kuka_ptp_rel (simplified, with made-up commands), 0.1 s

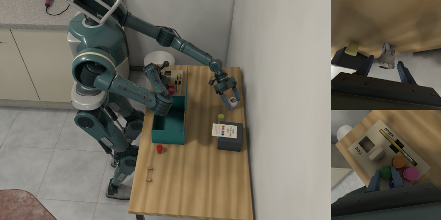R joints 65 12 -107 111 33 -62 58, 315 103 38, 27 42 -87, 84 -55 -1, 30. L joints 64 -2 -72 28 89 -36 140, 681 -41 53, 43 -56 -71, 79 61 0, 66. Torso joints 420. Base. Camera 407 -1286 1346, -4 67 -74, 100 3 -3

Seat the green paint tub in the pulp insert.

R: GRIP(0.0)
L: PTP_REL {A1 0.01, A2 -0.06, A3 0.00, A4 -0.09, A5 0.01, A6 0.00, A7 -0.03}
